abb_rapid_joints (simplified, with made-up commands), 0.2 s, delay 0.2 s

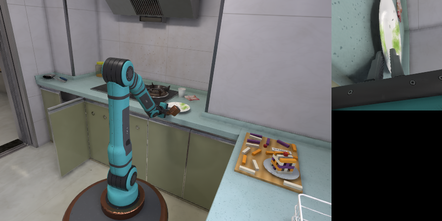R joints -5 -5 140 37 -34 64, 683 -17 403, 93 -25 -26, 25 -7 97, 14. Base. Camera -697 -561 1030, 85 36 -39, 41 -91 6
MoveAbsJ [-5.3,-5.2,139.8,36.6,-34.4,64.1], v10, fine, tool0;
g_MoveTo 14.1;
Set_base [0.0,0.0,0.0];

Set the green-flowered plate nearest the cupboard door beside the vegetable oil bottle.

MoveAbsJ [-4.3,-14.9,141.8,36.6,-24.6,57.6], v200, fine, tool0;
g_MoveTo 91.3;
Set_base [0.5,-0.1,0.0];
